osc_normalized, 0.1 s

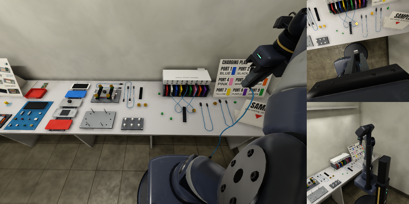R 293 -150 1284, 16 1 -99, 10 -99 0, 15. Base. Head 0 52. Camera 15 153 1541, 61 0 -79, 0 -100 0

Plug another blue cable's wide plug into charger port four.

[0.000, 0.000, 0.000, 0.000, 0.000, 0.000, 1.00, 0.000, 0.000, 0.000, 0.000, 0.000]
